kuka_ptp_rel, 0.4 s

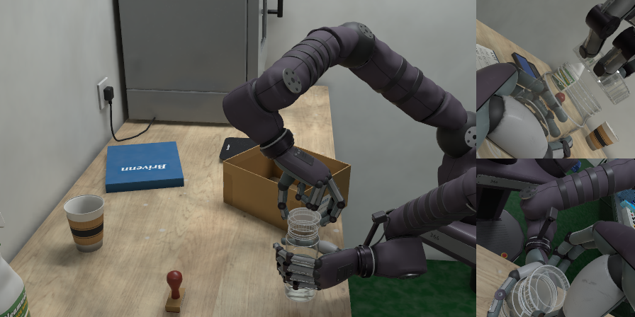R joints 29 38 51 78 -12 95 -105, 556 -220 1066, 0 0 -100, -64 77 0, 56, tips 15 6 140, 24 76 140, 5 78 140, -9 36 58, -23 36 52. L joints -15 67 28 112 1 -75 47, 569 -263 978, 34 -94 0, -94 -34 0, 9, tips 15 -27 138, 21 -58 140, 4 -44 137, -12 -51 135, -28 -69 120. Torso joints 541. Camera 1234 427 1624, -56 -71 -43, -78 62 0

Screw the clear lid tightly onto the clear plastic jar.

R: PTP_REL {A1 -0.59, A2 1.53, A3 0.14, A4 -0.49, A5 -1.62, A6 1.85, A7 -2.92}
R: GRIP(41.1)
L: GRIP(0.0)
L: SET_index({index_x 0.1, index_y 1.2, index_z -0.2})
